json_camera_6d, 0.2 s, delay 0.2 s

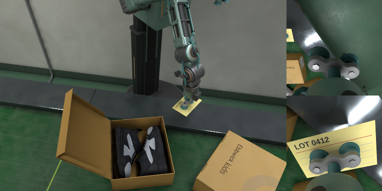R 198 39 1087, 0 69 72, 66 -54 52, 0. L 335 -399 1030, -1 69 72, 82 -41 40, 40. Camera 937, 1 -69 -72
{"right": {"position": [0.198, 0.039, 1.087], "rotation": [-0.750, -0.477, 0.459, 0.662, -0.541, 0.518], "gripper": 0.000}, "left": {"position": [0.335, -0.399, 1.030], "rotation": [-0.572, -0.596, 0.564, 0.820, -0.410, 0.398], "gripper": 0.040}}

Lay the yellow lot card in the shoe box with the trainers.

{"right": {"position": [0.117, 0.077, 1.052], "rotation": [-0.526, -0.616, 0.586, 0.850, -0.378, 0.367], "gripper": 0.000}, "left": {"position": [0.336, -0.399, 1.030], "rotation": [-0.572, -0.596, 0.564, 0.820, -0.411, 0.398], "gripper": 0.040}}
